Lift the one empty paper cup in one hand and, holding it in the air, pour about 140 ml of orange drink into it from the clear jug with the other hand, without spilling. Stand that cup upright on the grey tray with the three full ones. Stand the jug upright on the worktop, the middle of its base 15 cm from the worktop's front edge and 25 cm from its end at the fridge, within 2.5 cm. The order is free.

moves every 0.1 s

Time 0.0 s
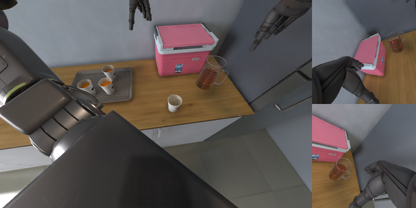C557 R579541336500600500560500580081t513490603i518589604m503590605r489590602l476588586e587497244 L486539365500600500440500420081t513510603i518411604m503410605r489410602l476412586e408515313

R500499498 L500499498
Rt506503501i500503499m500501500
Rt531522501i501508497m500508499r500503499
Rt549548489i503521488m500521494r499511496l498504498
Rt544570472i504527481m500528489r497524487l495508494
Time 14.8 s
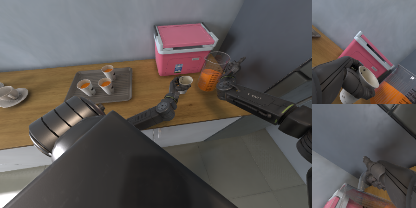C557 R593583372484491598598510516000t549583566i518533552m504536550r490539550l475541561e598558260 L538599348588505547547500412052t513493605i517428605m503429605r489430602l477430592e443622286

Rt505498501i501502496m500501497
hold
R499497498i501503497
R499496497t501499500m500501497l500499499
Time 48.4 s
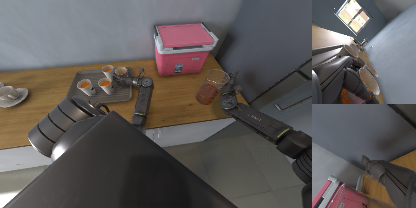C557 R593600364462487592590517540000t554580567i519568589m504570593r489566589l474558577e603572250 L445613383448504585586499552081t513511603i518411604m503410605r490410602l477412586e474623286

hold
hold
hold
hold
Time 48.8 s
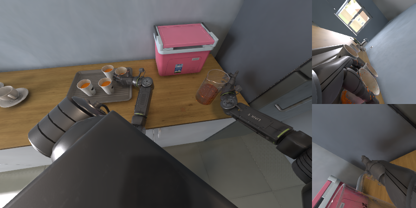C557 R593600364462487592590517540000t554580567i519568589m504570593r489566589l474558577e603572250 L445613383448504585586499552081t513511603i518411604m503410605r490410602l477412586e474623286

hold
hold
hold
hold
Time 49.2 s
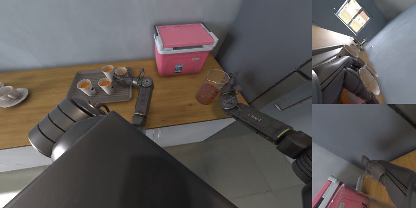C557 R593600364462487592590517540000t554580567i519568589m504570593r489566589l474558577e603572250 L445613383448504585586499552081t513511603i518411604m503410605r490410602l477412586e474623286

hold
hold
hold
hold
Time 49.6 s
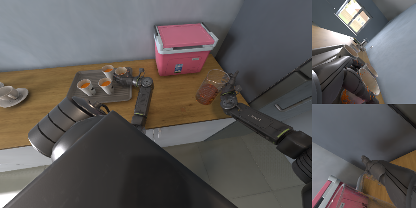C557 R593600364462487592590517540000t554580567i519568589m504570593r489566589l474558577e603572250 L445613383448504585586499552081t513511603i518411604m503410605r490410602l477412586e474623286

hold
hold
hold
hold
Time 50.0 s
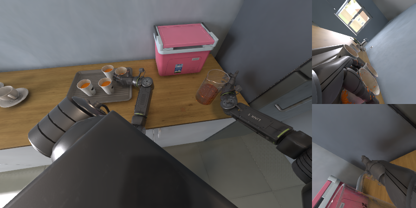C557 R593600364462487592590517540000t554580567i519568589m504570593r489566589l474558577e603572250 L445613383448504585586499552081t513511603i518411604m503410605r490410602l477412586e474623286

hold
hold
hold
hold
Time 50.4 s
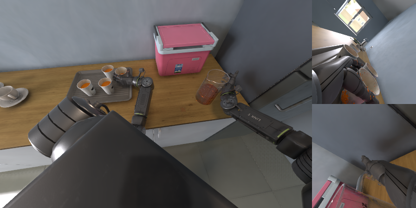C557 R593600364462487592590517540000t554580567i519568589m504570593r489566589l474558577e603572250 L445613383448504585586499552081t513511603i518411604m503410605r490410602l477412586e474623286

hold
hold
hold
hold
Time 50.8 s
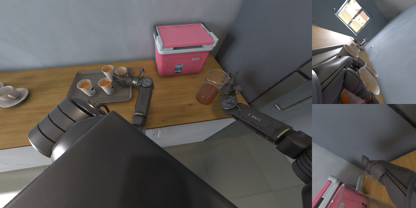C557 R593600364462487592590517540000t554580567i519568589m504570593r489566589l474558577e603572250 L445613383448504585586499552081t513511603i518411604m503410605r490410602l477412586e474623286

hold
hold
hold
hold
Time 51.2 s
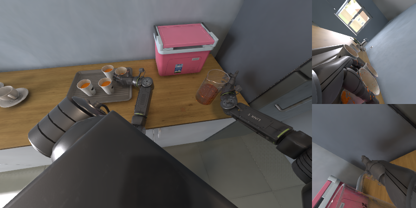C557 R593600364462487592590517540000t554580567i519568589m504570593r489566589l474558577e603572250 L445613383448504585586499552081t513511603i518411604m503410605r490410602l477412586e474623286

hold
hold
hold
hold
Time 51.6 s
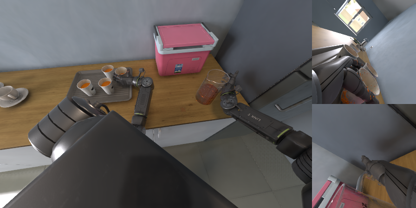C557 R593600364462487592590517540000t554580567i519568589m504570593r489566589l474558577e603572250 L445613383448504585586499552081t513511603i518411604m503410605r490410602l477412586e474623286

hold
hold
hold
hold
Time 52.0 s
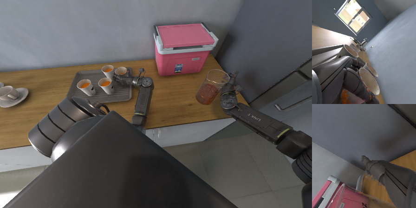C557 R593600364462487592590517540000t554580567i519568589m504570593r489566589l474558577e603572250 L445613383448504585586499552081t513511603i518411604m503410605r490410602l477412586e474623286

hold
hold
hold
hold
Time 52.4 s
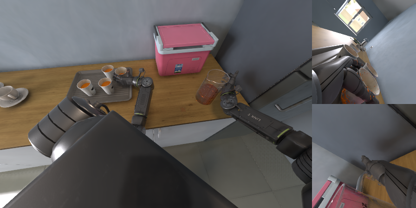C557 R593600364462487592590517540000t554580567i519568589m504570593r489566589l474558577e603572250 L445613383448504585586499552081t513511603i518411604m503410605r490410602l477412586e474623286

hold
hold
hold
hold
